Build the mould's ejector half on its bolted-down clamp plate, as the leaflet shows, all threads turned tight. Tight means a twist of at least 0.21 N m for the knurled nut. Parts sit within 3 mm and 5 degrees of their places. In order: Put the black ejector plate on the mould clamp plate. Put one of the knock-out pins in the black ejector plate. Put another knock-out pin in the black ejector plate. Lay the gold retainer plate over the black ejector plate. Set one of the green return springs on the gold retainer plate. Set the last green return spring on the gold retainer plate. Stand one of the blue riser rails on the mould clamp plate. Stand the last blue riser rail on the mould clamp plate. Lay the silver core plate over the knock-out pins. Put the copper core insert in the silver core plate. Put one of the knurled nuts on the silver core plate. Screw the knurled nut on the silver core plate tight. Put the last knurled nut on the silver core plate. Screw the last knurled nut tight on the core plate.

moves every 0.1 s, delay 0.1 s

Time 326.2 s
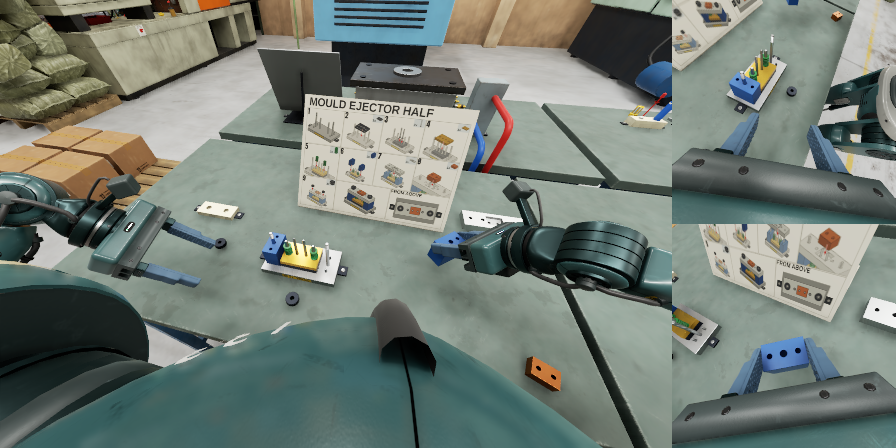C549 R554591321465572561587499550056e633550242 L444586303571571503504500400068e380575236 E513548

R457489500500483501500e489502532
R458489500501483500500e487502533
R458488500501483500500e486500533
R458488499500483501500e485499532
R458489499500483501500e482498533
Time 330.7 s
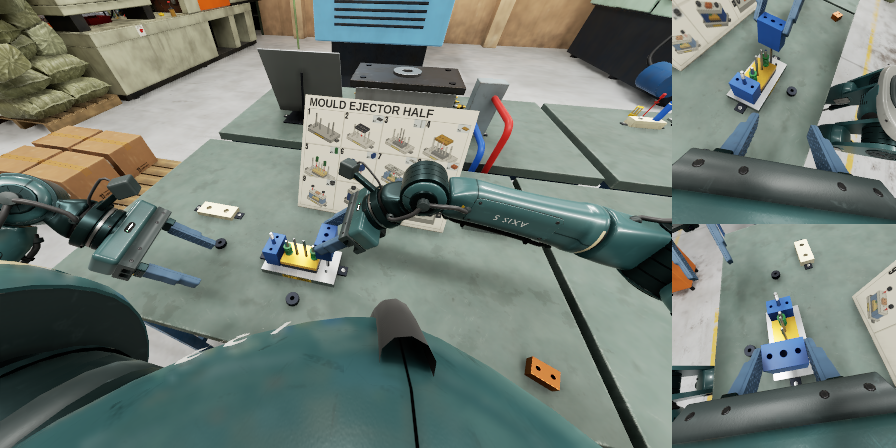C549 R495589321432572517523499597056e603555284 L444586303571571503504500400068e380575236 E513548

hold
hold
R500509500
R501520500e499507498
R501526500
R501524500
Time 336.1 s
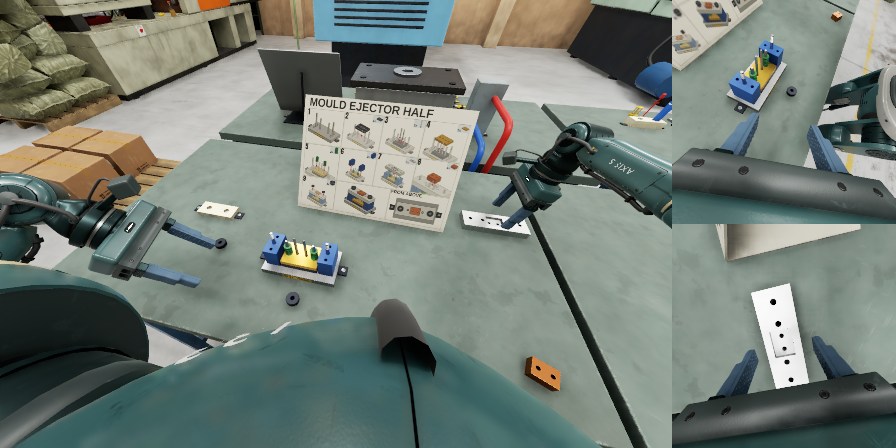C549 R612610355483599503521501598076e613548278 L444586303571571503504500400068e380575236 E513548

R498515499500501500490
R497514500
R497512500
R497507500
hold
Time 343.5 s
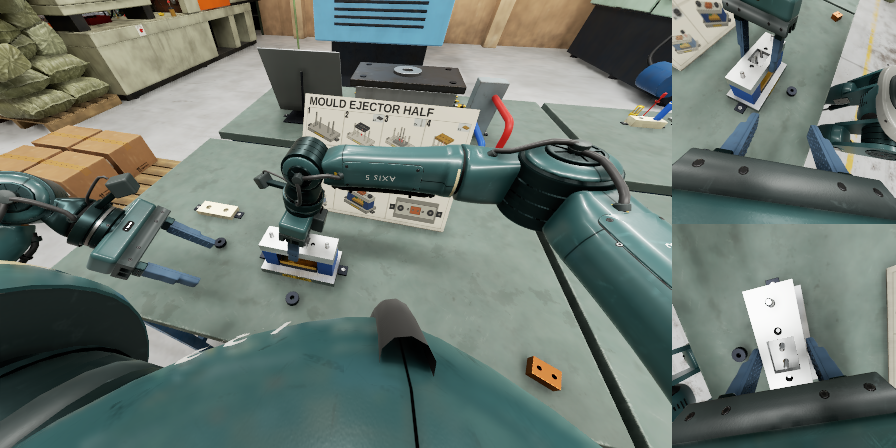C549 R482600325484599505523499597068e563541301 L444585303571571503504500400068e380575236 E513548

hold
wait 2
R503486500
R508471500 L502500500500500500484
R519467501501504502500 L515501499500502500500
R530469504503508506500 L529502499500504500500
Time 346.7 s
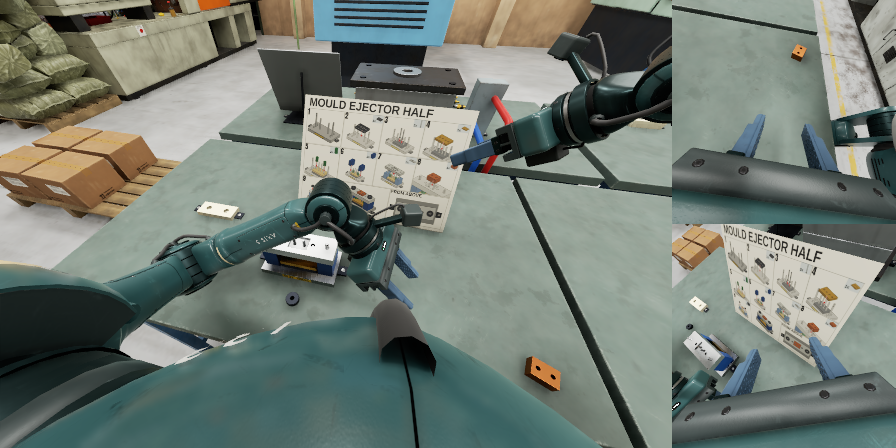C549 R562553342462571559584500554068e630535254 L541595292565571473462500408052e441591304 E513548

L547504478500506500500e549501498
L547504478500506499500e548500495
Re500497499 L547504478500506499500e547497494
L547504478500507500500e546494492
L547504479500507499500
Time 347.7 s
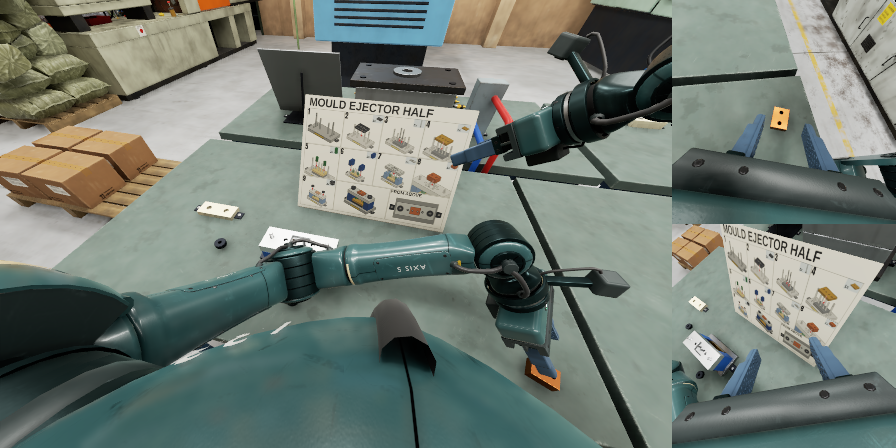C549 R561553342462571559584500554068e630534254 L588601271557571459443499418052e485585296 E513548

L501502500
hold
hold
hold
L504510497
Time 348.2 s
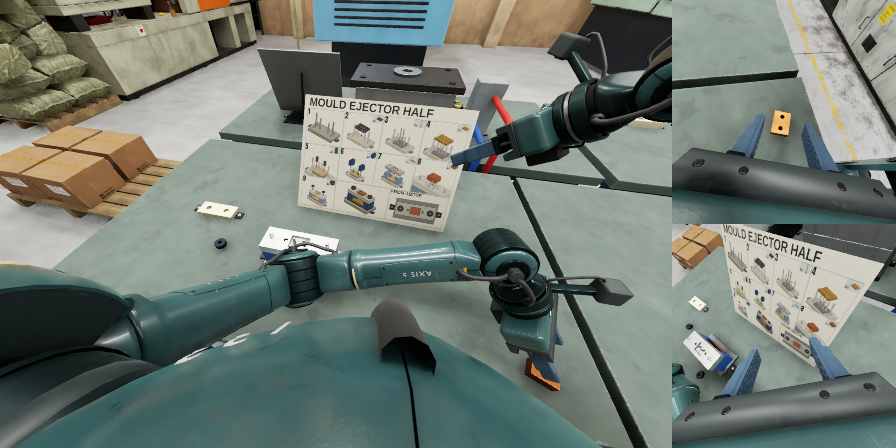C549 R561553342462571559584500554068e630534254 L589603270558571459442500418052e485585296 E513548

L509519494500499500500
L510523493
L509522493500499500490
R500500500 L507518495
L505514497
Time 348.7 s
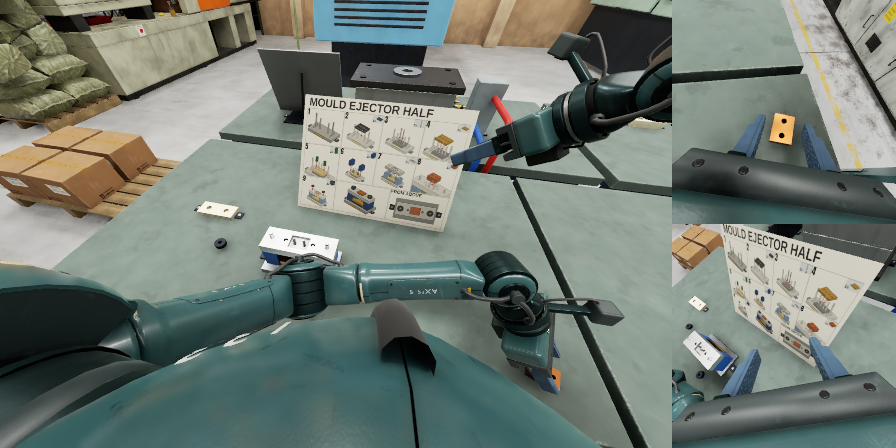C549 R561553342462571559584500554068e630534254 L593614267558571460443500418042e488587291 E513548

L503507499
hold
hold
L499500500
hold
hold
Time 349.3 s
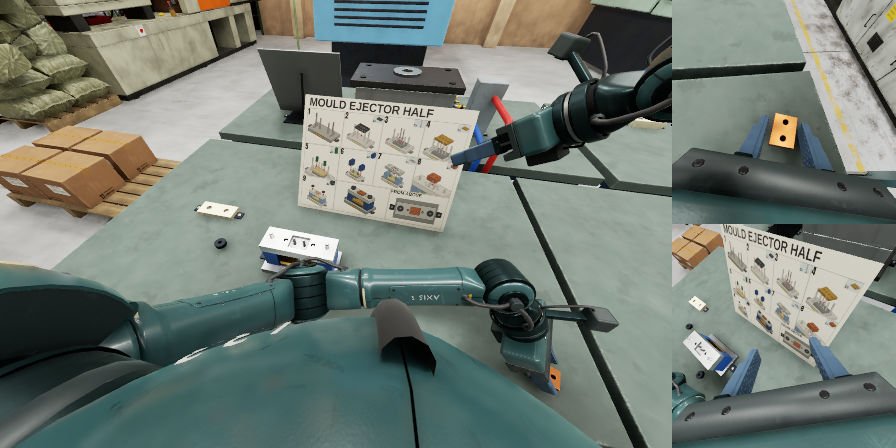C549 R561553342462571559584500554068e630534254 L594616267558571460444500417042e488588290 E513548

hold
L500500500500500500460
L500500500500500500460
L500500500500500500461
hold
hold
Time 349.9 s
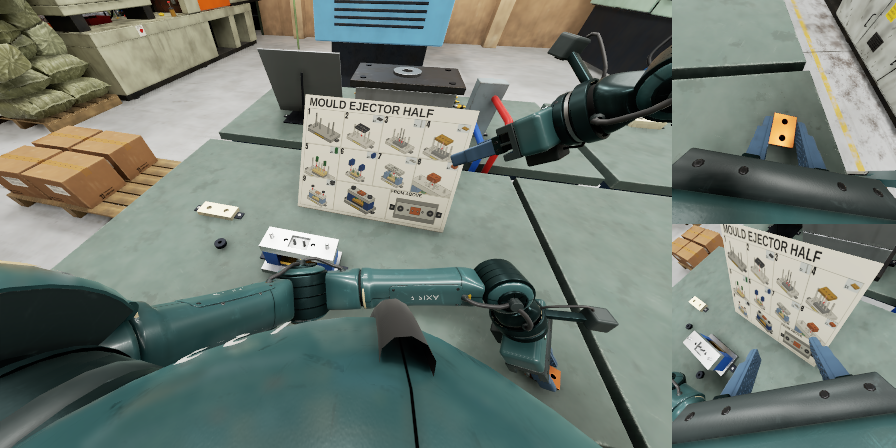C549 R561553342462571559584500554068e630534254 L594616267558571460444500417031e488588290 E513548

hold
L499494501
L495483502
L485474507500498500500
L472472515500497500500
L463473520499496500500
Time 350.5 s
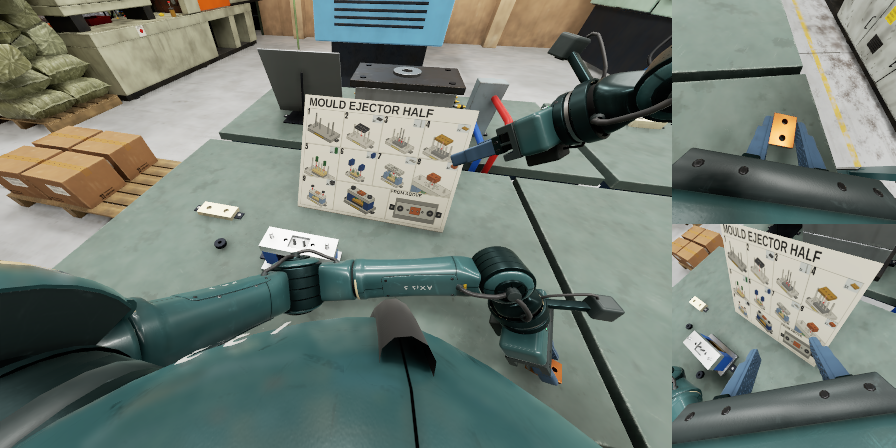C549 R561553342462571559584500554068e630534254 L587606270559571462446500416031e482587296 E513548

L460473522499496500500
L459474522500496500500
L458474521500496500500
L458475522500495500500
L457478523500495500500
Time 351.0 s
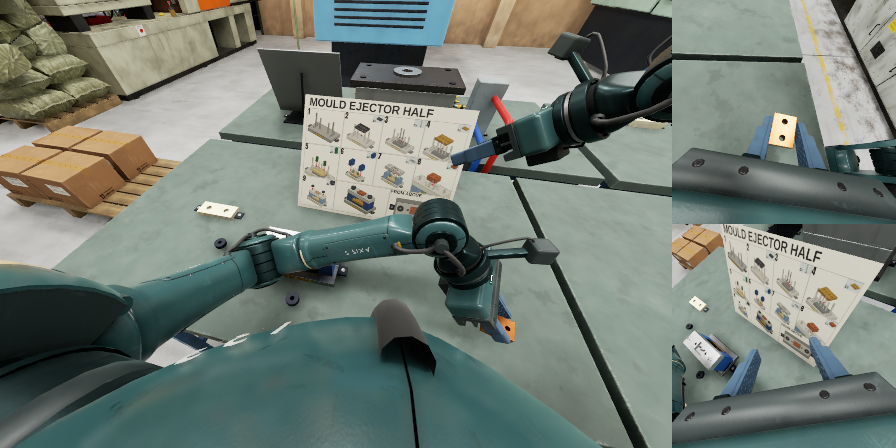C549 R561553342462571559584500554068e630534254 L564592282563571467453500412031e463586306 E513548

L456483524500496500500
L454488524499496500500e458500504
L453492524499496500500
L453497524500496500500
L453499525500495500500
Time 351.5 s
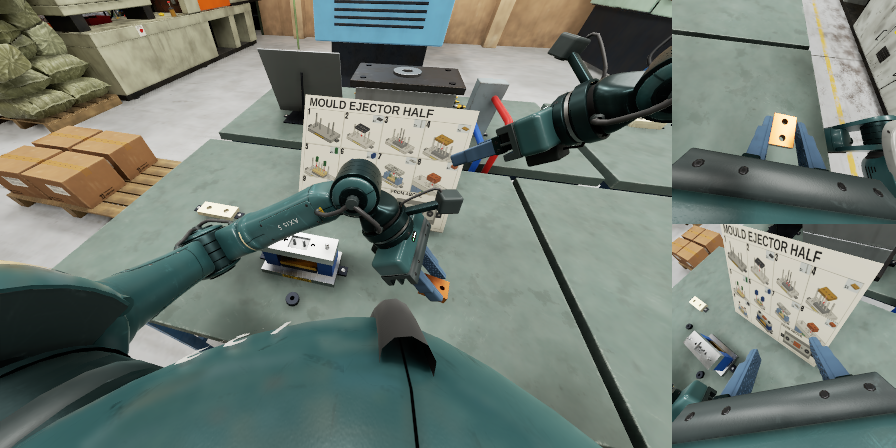C549 R561554342462571559584500554068e630534254 L539586295565571473461500408031e439585308 E513548

L453500525500495500500
L452500525500496500500
L452500525499496500500
L452501525499496500500
L453501525500495500500
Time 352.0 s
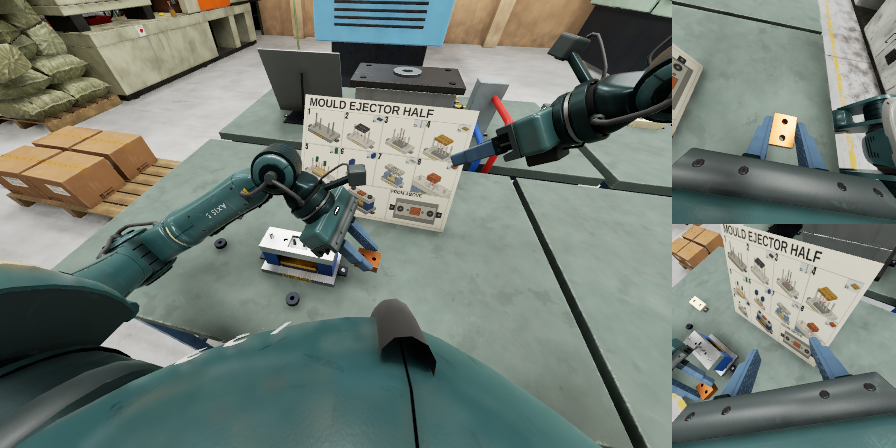C549 R561554342462571559584500554068e630534254 L512586308568570478469500405031e411581301 E513548

L453500525500495501500e461488479
L453500525500496501500
L456501523500496500500
L461501520500496500500
L472504515
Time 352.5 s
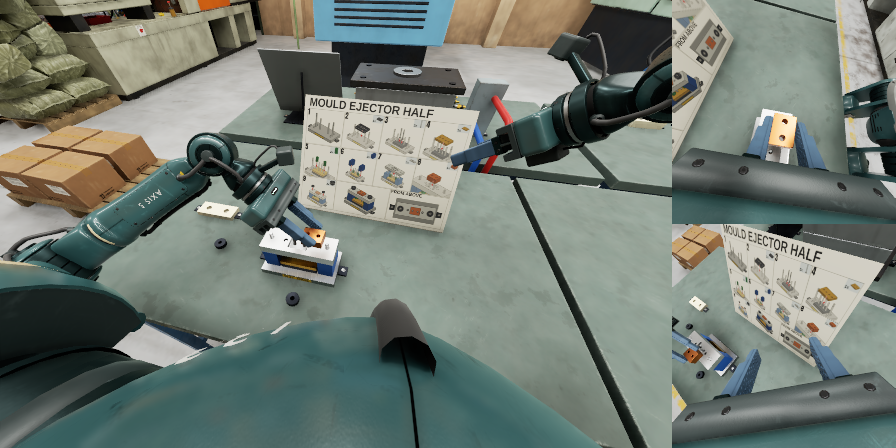C549 R561554342462571559584500554068e630534254 L487586321569571484477500403031e392573289 E513548

L488508507500499500500
L498508501
hold
hold
L500500500
hold
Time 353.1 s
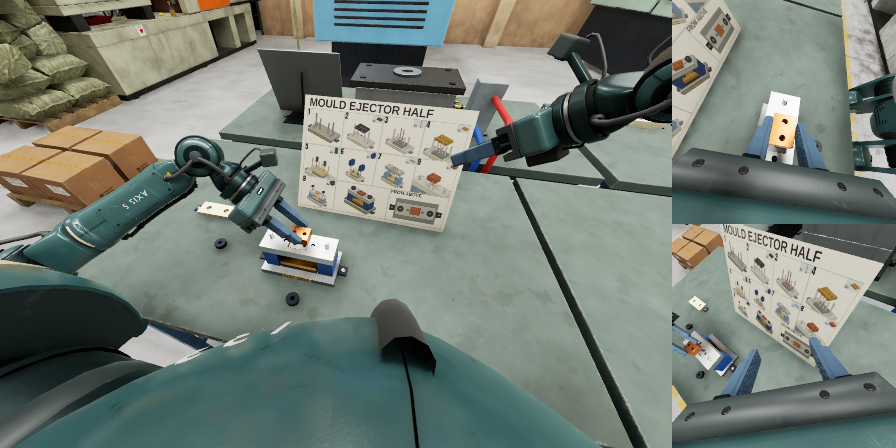C549 R561554342462571559584500554068e630534254 L484589323569571485478500402031e390573287 E513548

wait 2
L497503502
L495507503
L496509502
L499509501
L500508500
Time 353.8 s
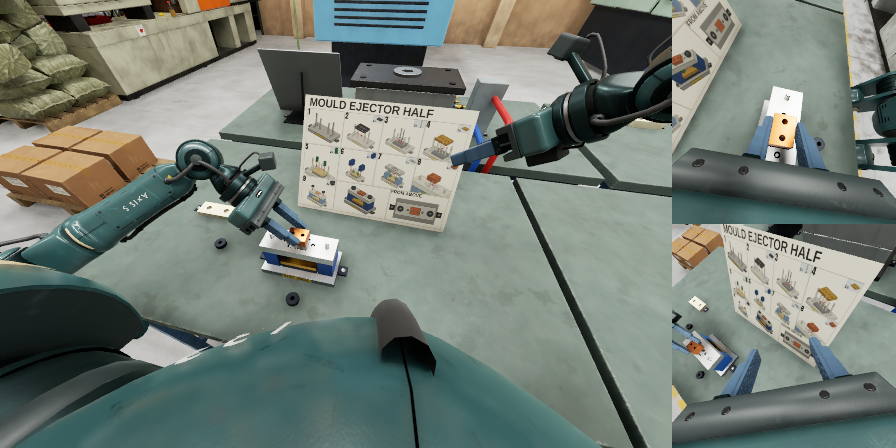C549 R561554342462571559584500554068e630534254 L483592323569571485478500402031e390573285 E513548

L500505500
L500505500
L500507500
hold
hold
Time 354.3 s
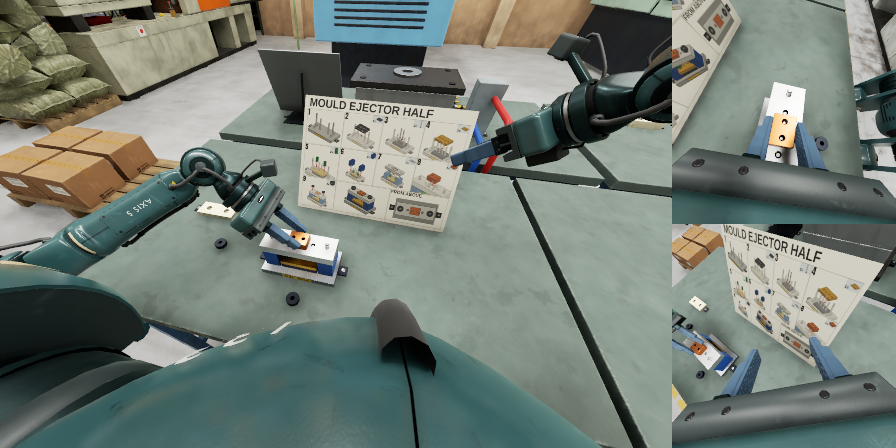C549 R561554342462571559584500554068e630534254 L483594324569570485478501402031e389574285 E513548

hold
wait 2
L500503500
L499500501499500501510
L500500501500500501508
L500499500
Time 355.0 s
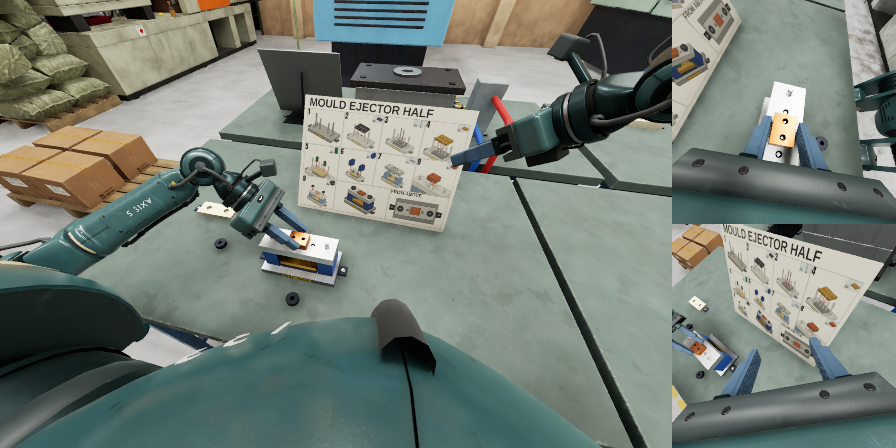C549 R561554342462571559584500554068e630534254 L483594324569571485478500402041e390574285 E513548

hold
L500499500
L501493500
L501488499
L501491500
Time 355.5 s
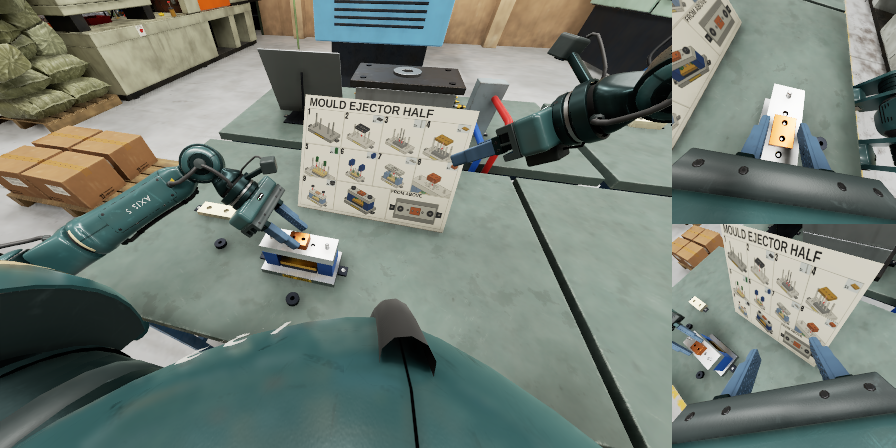C549 R561554342462571559584500554068e630534254 L483591323569571485478500402039e390573286 E513548

hold
L500500500
L500500500499500500474
hold
L500500500500500500500
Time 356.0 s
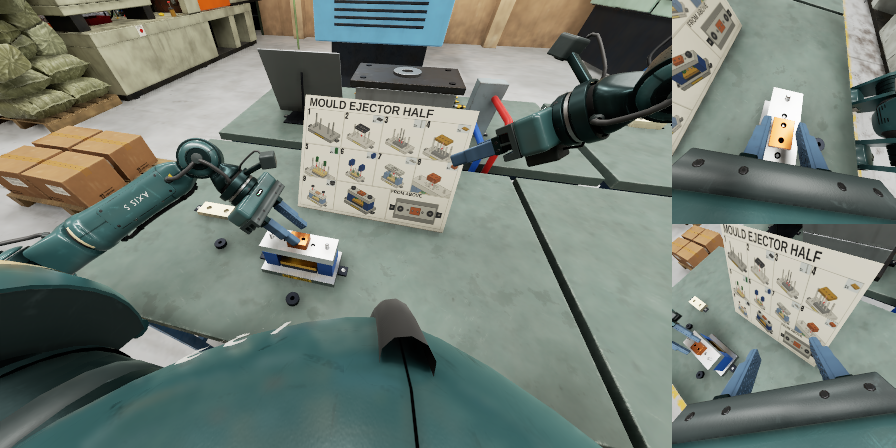C549 R561554342462571559584500554068e630534254 L483590324569571485478500402026e390573286 E513548

hold
hold
hold
L500501500
L500506500
L500511500
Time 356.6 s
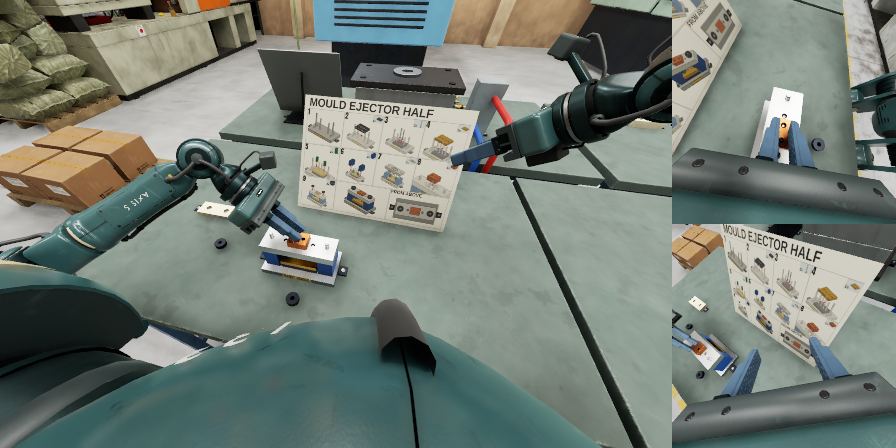C549 R561554342462571559584500554068e630534254 L483592324569571485478500402013e390573286 E513548

L500513500
L499518500
L499522499
L498525499
L498525499
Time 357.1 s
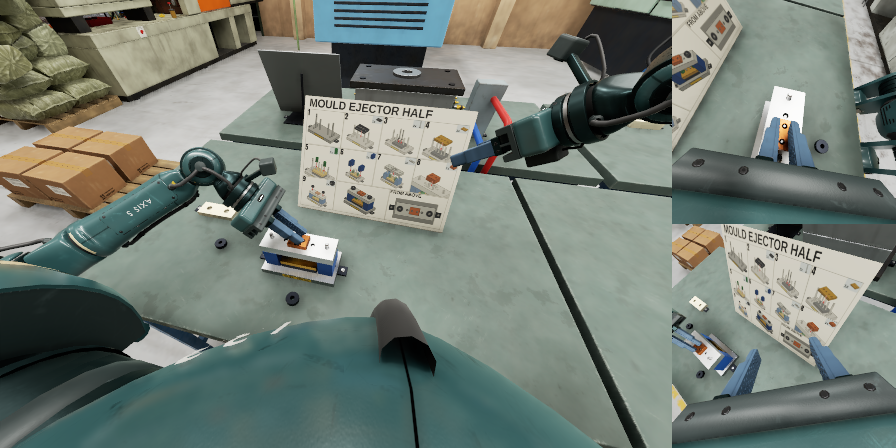C549 R561554342462571560584500554068e630534255 L483593325572568486479502402013e389574285 E513548

hold
L498525499
hold
hold
L498515499
L497504499499500506535
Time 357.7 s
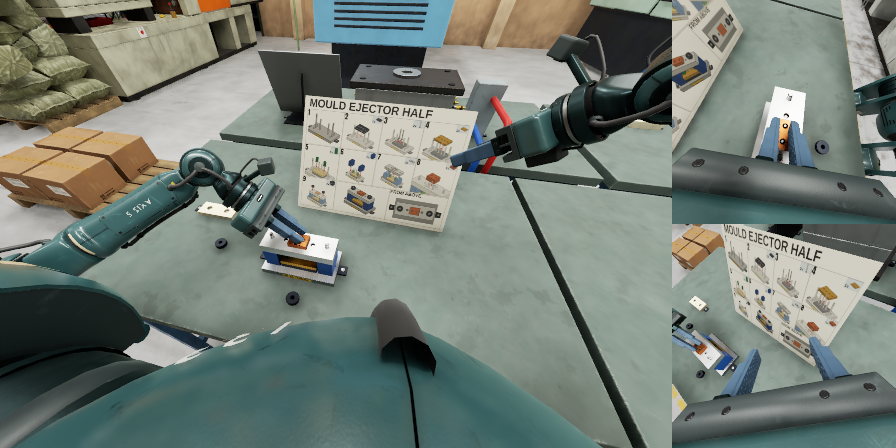C549 R561554342462571560584500554068e630534255 L483593325572568486479502402013e389574285 E513548

L496492500500498504500
L493481500500496502500
L484483501500490502500
L476494504500485502500
L471499505500482502500
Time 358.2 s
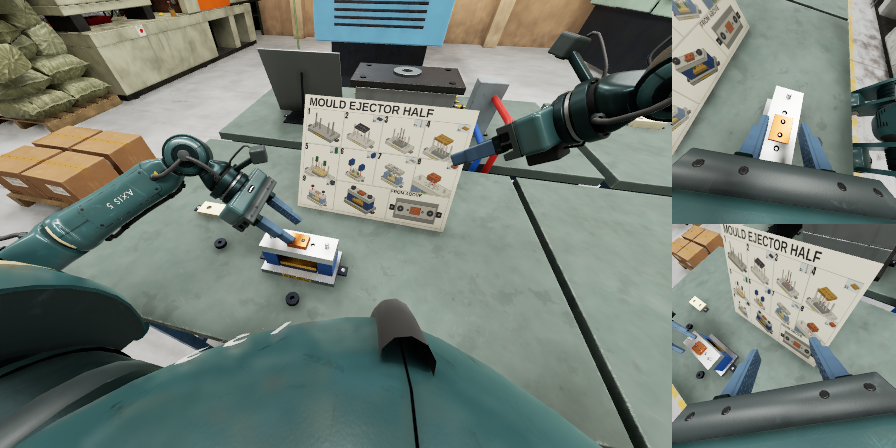C549 R561553342462571559584500554068e630534254 L478587324570571493490500401048e382566280 E513548

L471500504500482502500
L474501503500484502500
L479501502500487501500
L480501502499487501500e496413490
L476501504499485502500e504424488
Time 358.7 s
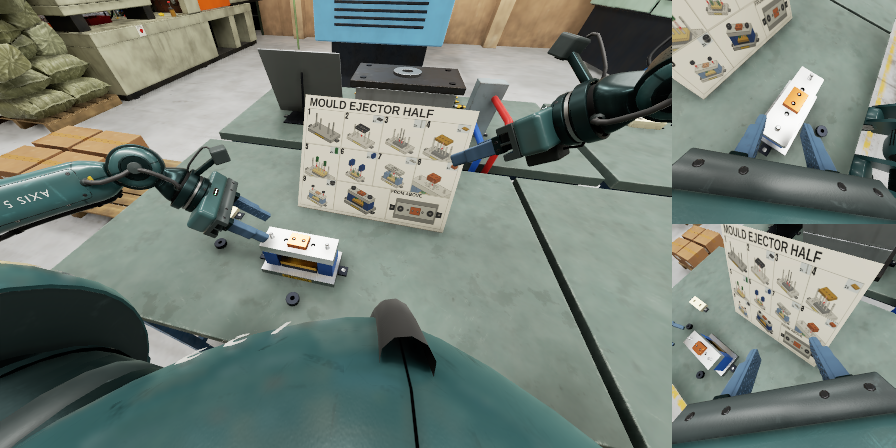C549 R561553342462571559584500554068e630534254 L464588326567574513519500402048e373530269 E513548

L470500506500483502500
L469501504500482501500
L469502504500482501500
L471504503499482502500
L472507503499482502500
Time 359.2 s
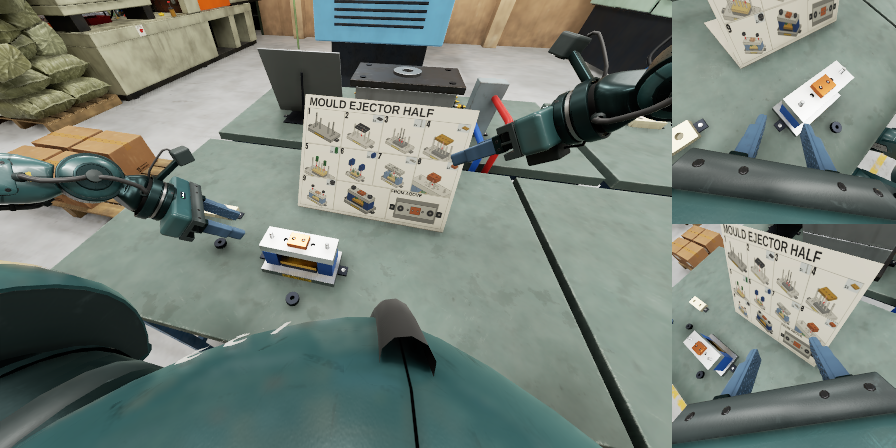C549 R561553342462571559584500554068e630534254 L447588328557575533551500414048e377506259 E513548

L473511503499482502500
L473513503498482501500
L474514503498483501500
L474516503499483502500
L475517502499483502500
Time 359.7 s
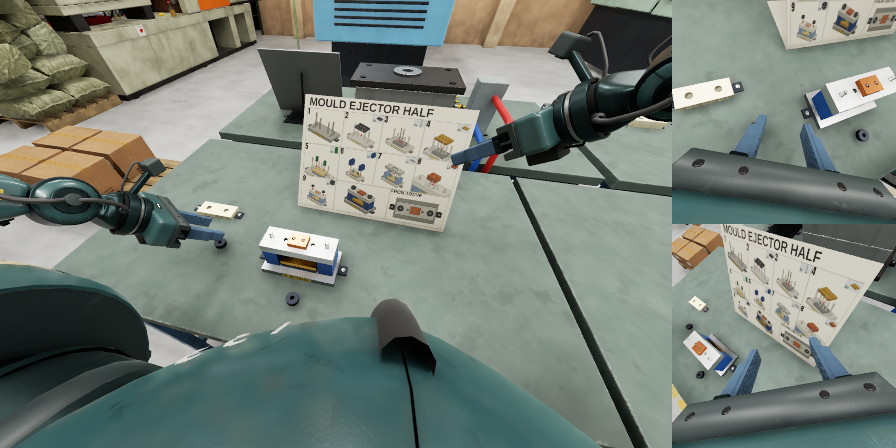C549 R561553342462571559584500554068e630534254 L432594330541577548577499436048e384495263 E513548

L479518502499484501500
L486519504499489501500
L493517505499494501500
L497509503500497500500
hold
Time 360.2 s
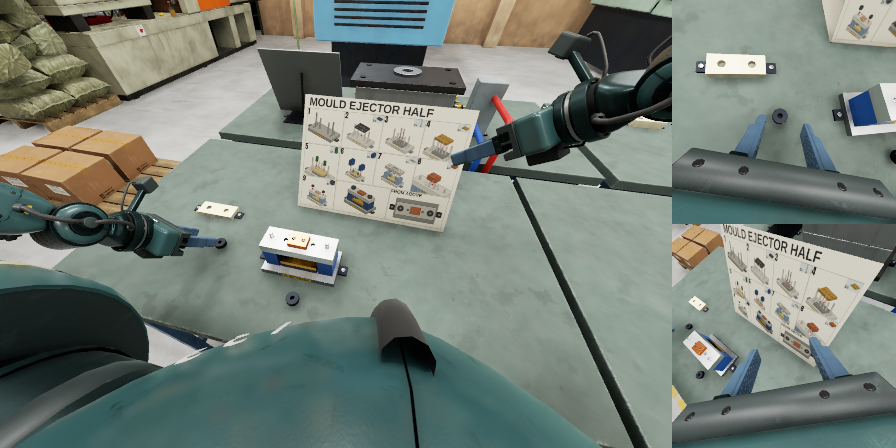C549 R561553342462571559584500554068e630534254 L424603332528579554589500454048e389493275 E513548

hold
hold
hold
L503510506
L505519512
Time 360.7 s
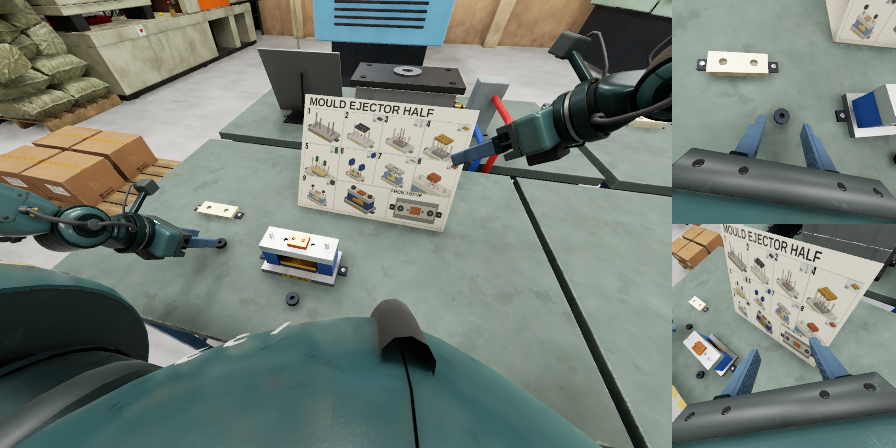C549 R561553342462571559584500554068e630534254 L425605333528579555589500454048e389494277 E513548

L505521514
L505520512500500500490
L504517508
L502514505
L501507503
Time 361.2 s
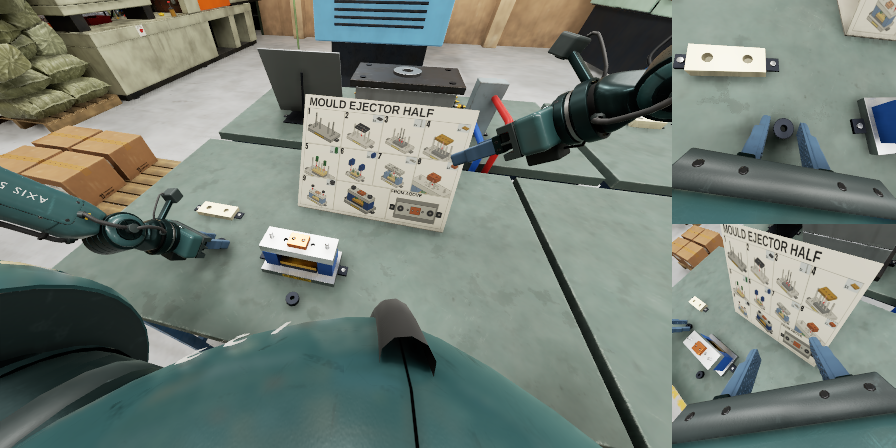C549 R561553342462571559584500554068e630534254 L427615338529579555589500454038e390504287 E513548

L500502500
hold
L500500500
L500500500500500500462
L500500500
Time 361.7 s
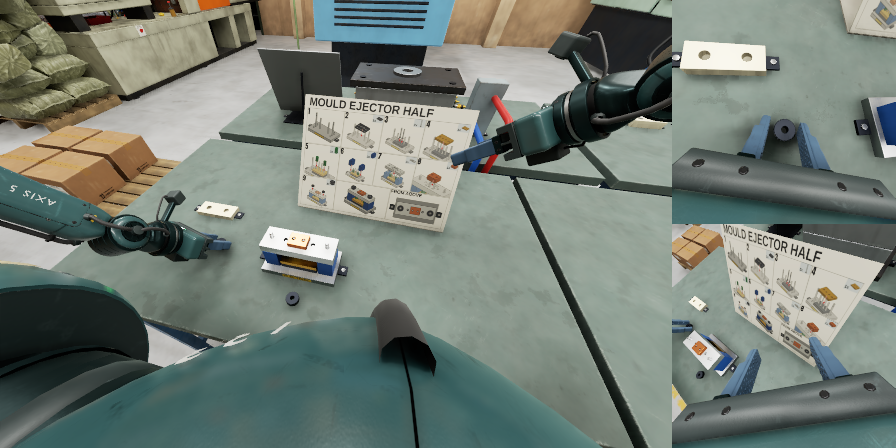C549 R561553342462571559584500554068e630534254 L427616338529579555589500454035e390504288 E513548

hold
hold
L500498500
L502488500500501500500
L505477499500504500500
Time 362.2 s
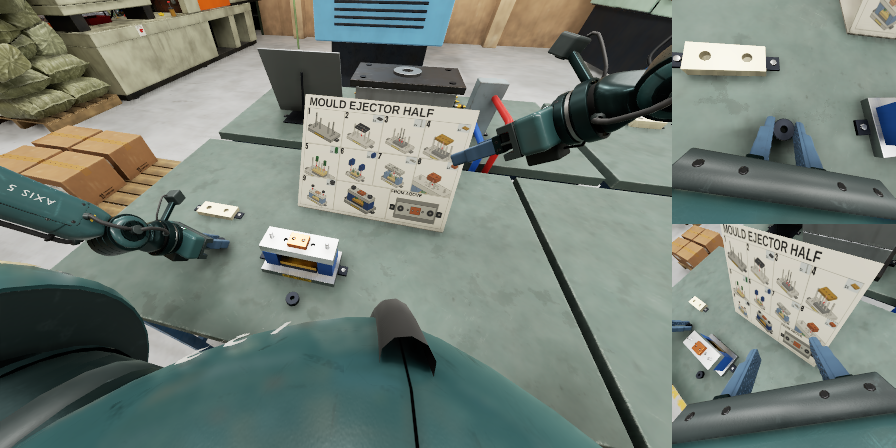C549 R561553342462571559584500554068e630534254 L428614338529579554588500453026e390502287 E513548

L512469497500509500500
L518465495500514500500
L520464494500517500500
L521465494500517500500
L524468493500518500500
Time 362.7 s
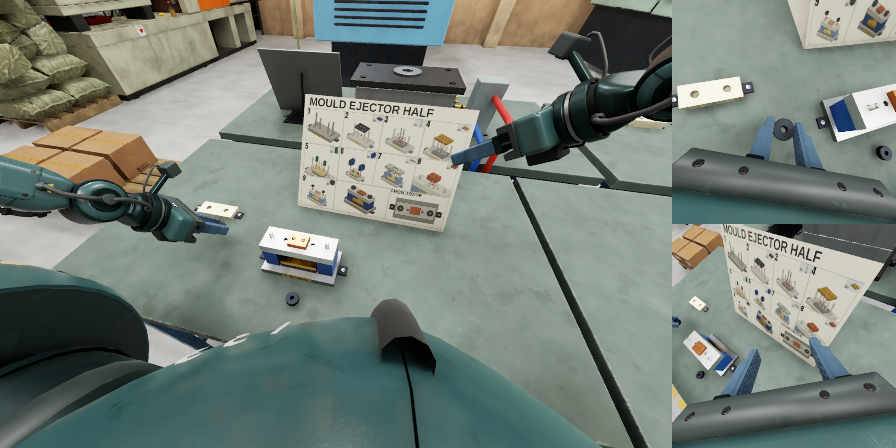C549 R561553342462571559584500554068e630534254 L437595336541579545574500433026e386495270 E513548

L526472493500518500500
L530480492500517500500
L535488491500517500500
L539495490500517499500e501506518
L539499489500517499500
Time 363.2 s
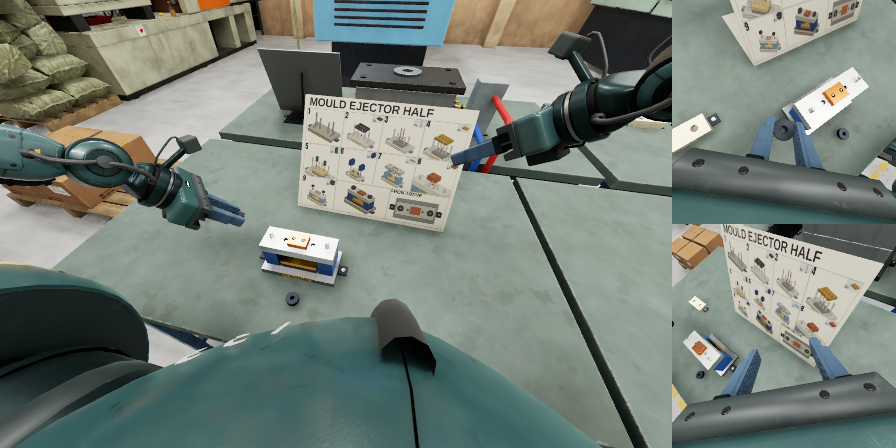C549 R561553342462571559584500554068e630534254 L455586331553579529547500412026e384499270 E513548

L535501490500515500500
L529502492500512500500
L517505495500507499500
L505508498
L500506500
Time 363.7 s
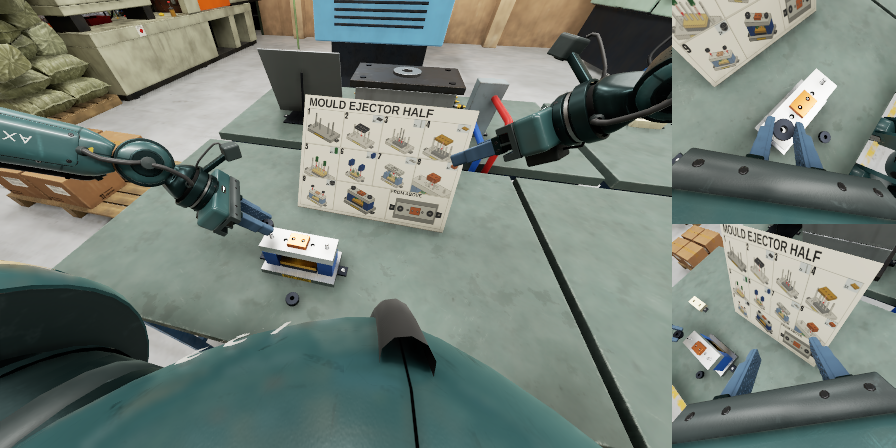C549 R561554342462571559584500554068e630534254 L467588327558579519530500405026e386501280 E513548

hold
hold
hold
hold
L501504501
L502508502
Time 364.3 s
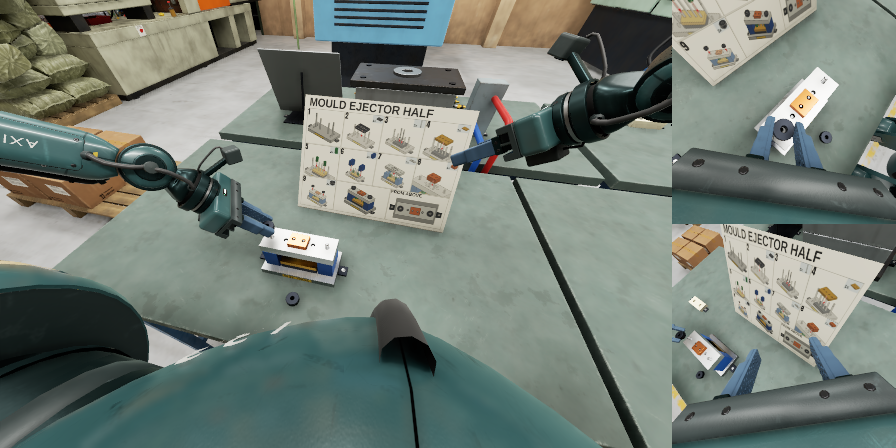C549 R561554342462571559584500554068e630534254 L467589328558579519531500405026e387502281 E513548

L501509502
L500508501
L500507500
L500509501
hold
